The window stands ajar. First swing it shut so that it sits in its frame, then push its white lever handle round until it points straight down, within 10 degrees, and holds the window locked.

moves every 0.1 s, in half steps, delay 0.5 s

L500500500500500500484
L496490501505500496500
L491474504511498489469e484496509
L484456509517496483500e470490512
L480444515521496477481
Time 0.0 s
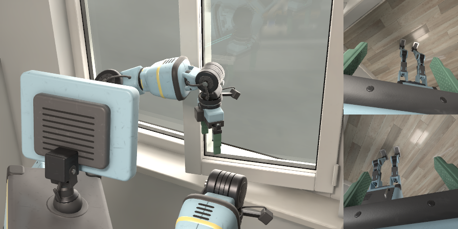C530 R519736486500600500525500403110e483699420 L517735616500600500525500403110e446698636

L481438516523496471500e452482510
L484442519523494471482e460492514
L486444525520492470500e466500518
L489442530520492468482e468504522
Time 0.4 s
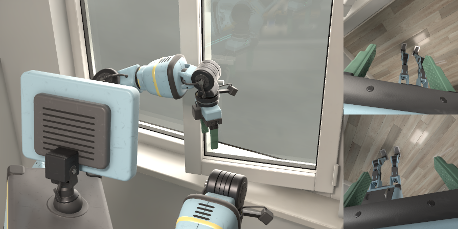C530 R519736486500600500525500403110e483699420 L516730617507599507526505404079e442697638

L489446532518490469500e474508521
L491444532515490468482e474510521
L493448535515490468500e477516524
L494450539514490466482e480518525
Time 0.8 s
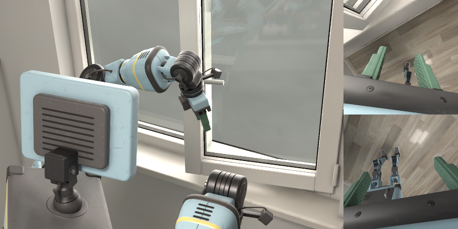C530 R519736486500600501525500403110e483699420 L512717621527593524533515407048e433694641

L495450541513490467500e482520525
L495450541513488467500e486522523
L495454541511488468500e486524523
L496458538510490470500e489522520
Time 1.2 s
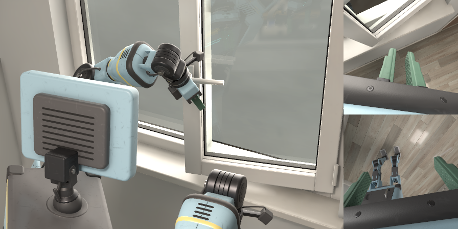C530 R519736486500600500525500403110e483699420 L510706628546580537543517411016e428697646

L497466531507492475500e491518516
L499474524506494483500
L500482515504496488500
hold
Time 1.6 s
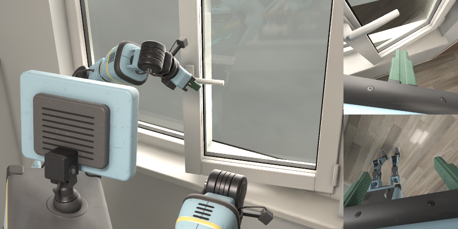C530 R519736486500600500525500403110e483699420 L509695637561563548554512417000e424701651

hold
L499500503
L493500514504498494500e493518514
L483498528509496484500e490532523
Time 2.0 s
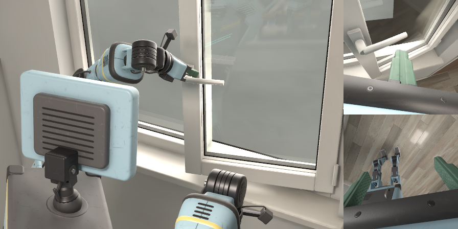C530 R519736486500600500525500403110e483699420 L508689642566552554559507420000e423704653

L478500548514492475500e478552537
L475498562516490470500e471560540
L482500572517490472500
L490498577516492474500
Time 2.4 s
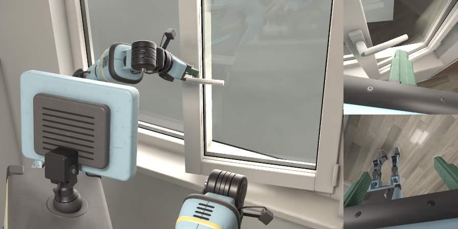C530 R519736486500600500525500403110e483699420 L508689644567550555560507420000e422705654

L500502569511494480500
L508502557507496486500
L513502542
L515504533501500497500
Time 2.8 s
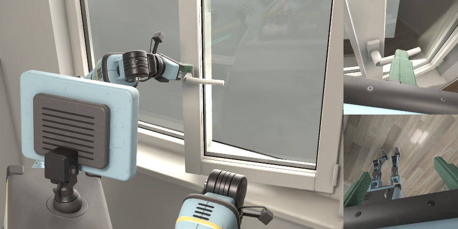C530 R519736486500600501525500403110e483699420 L503689656572529563566503425000e417717662

L514502529
L510500530
L514500540
L516502545
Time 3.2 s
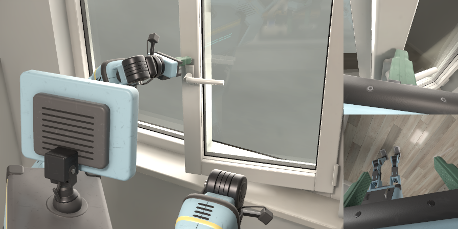C530 R519736486500600500525500403110e483699420 L505689668572518567568500427000e412724665

L519502553
L522502556
L523502558
L524502555
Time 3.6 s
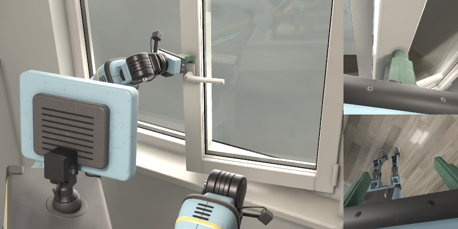C530 R519736486500600500525500403110e483699420 L507689675572517567568500427000e412725666

L521500546
L519500536
L514498524
L512500519
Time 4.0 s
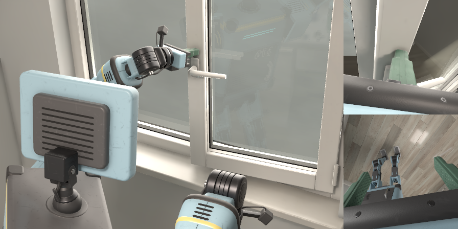C530 R519736486500600500525500403110e483699420 L512690686572518567568500426000e413727666

L509500516
L508500514
L507500512
L507500512
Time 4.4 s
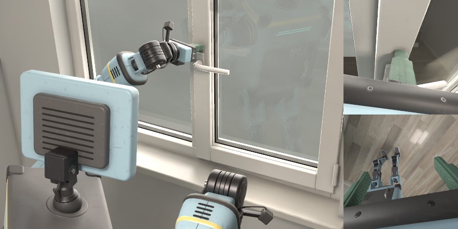C530 R519736486500600500525500403110e483699420 L516690695572518567568500426000e416727666

L508500514
L511500517
L512500519502498499500
hold
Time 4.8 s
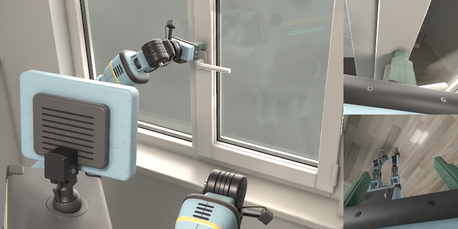C530 R519736486500600500525500403110e483699420 L517689697572518567568500426000e417726666

hold
L507500501
L508502482e495494498
L522506452
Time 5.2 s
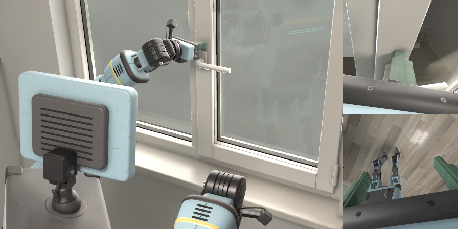C530 R518736485500600501525501403110e483699420 L517689697572518567568500427000e417726666

L534506430
L551510430
L564520444
L562532462
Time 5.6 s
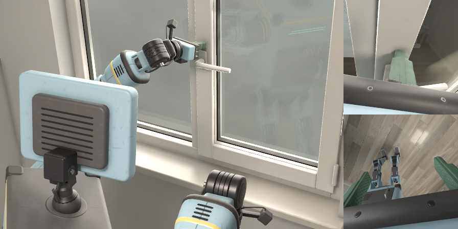C530 R519736486500600500525500403110e483699420 L518690696572517567568500427000e417726665

L553536472
L533536485
L516536498
L507538508
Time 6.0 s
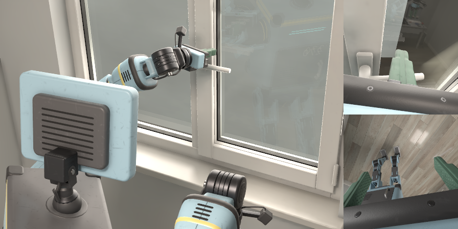C530 R519736486500600501525501403110e483699420 L528692683572517567568500427000e425722663

L507540512
L507556519
L507574523
L506578530
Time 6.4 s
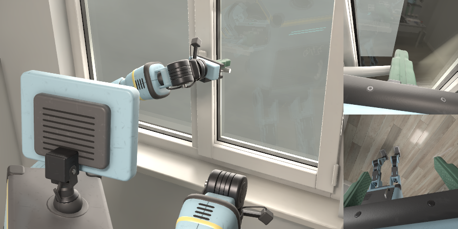C530 R519736486500600500525500403110e483699420 L536700679572517568569500427000e430724662

L501580534e479522513
L494580539
L486578540
L473580545
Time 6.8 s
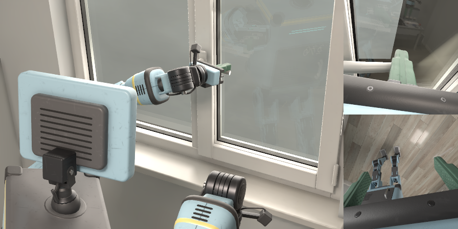C530 R518736485500600501525501403110e484699420 L536704679573513567568500426000e429727663

L460580551
L447574556
L437564558
L431550560
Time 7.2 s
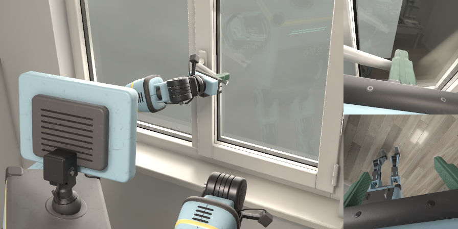C530 R519736485500600501525501403110e484699420 L535713680573513566567500426000e425731665

L429536559
L434524555
L439514552
L445508550
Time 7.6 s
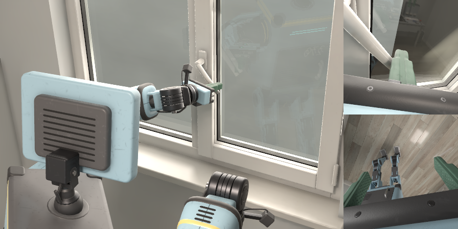C530 R520736485500600501525501403110e484699420 L527723685574515565566500425000e415737669

L447506549
hold
L464502538
hold
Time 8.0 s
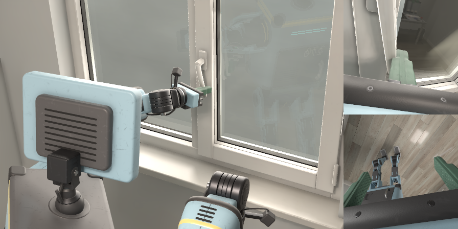C530 R520736485500600501525501403110e483699420 L520728689575517564565501424000e406742670

hold
L485502528
L501502519
L519502510
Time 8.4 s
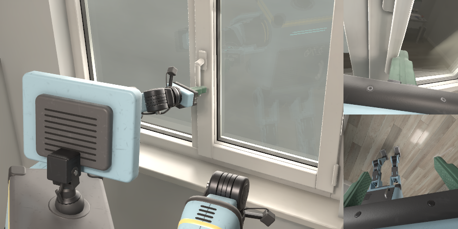C530 R520736485500600501525501403110e483699420 L517728691575517564565501424000e403743670

L534502499
L530504477
L515504451500500500540
L484496427500500500540e502490499
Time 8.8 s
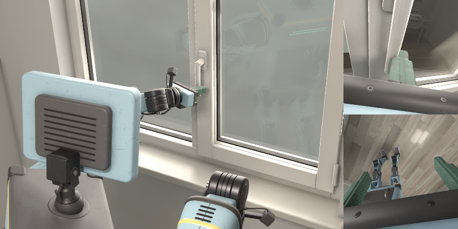C530 R519736485500600501525501403110e483699420 L517728691573517566567500425000e405742670

L463496418500500500540e491488499
L459498426500500500540
L468504437500500500540
L476504451498500501540
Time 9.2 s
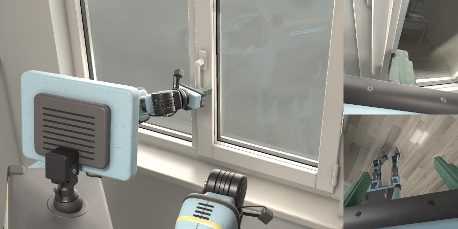C530 R519736486500600500525500403110e484699420 L522729686572517567568500427000e411740669

L481500463498500501540
L487498479501500502540
L495500493501500502527
hold
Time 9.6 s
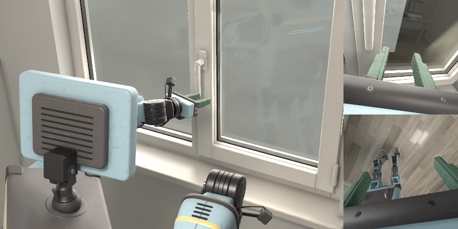C530 R519736486500600500525500403110e483699420 L514728670572517567568500427055e410738669

hold
hold
hold
hold
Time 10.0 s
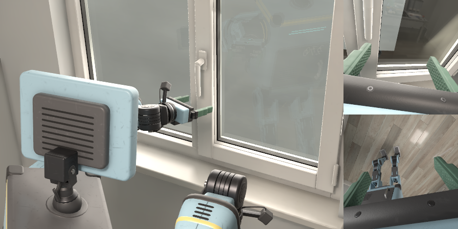C530 R519736486500600500525500403110e483699420 L511728665572517567568500427110e410738669

hold
hold
hold
hold
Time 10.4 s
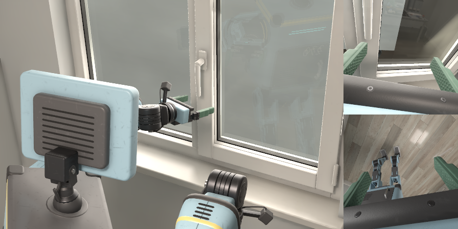C530 R519736486500600500525500403110e483699420 L511728665572518567568500427110e410738669

hold
hold
hold
hold
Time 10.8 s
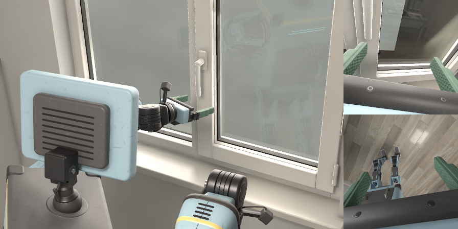C530 R519736486500600500525500403110e483699420 L511728665572518567568500427110e410738669

hold
hold
hold
hold
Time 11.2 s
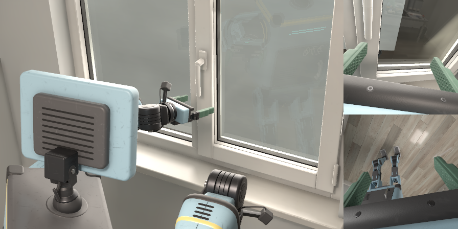C530 R519736486500600500525500403110e483699420 L511728665572518567568500427110e410738669

done
